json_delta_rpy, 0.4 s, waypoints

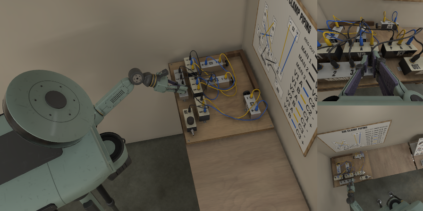R 685 287 82, 79 -37 -49, -41 -91 4, 11. Base. Camera 244 -646 1326, 19 58 -80, 88 -45 -12

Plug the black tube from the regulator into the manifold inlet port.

{"arm": {"position": {"x": 0.0, "y": 0.1, "z": 0.0}, "rotation": {"roll": 0.3, "pitch": -0.3, "yaw": -0.2}, "grip": 0.28}, "base": {"forward": -0.1, "left": 0.2, "turn_left": 0.0}}
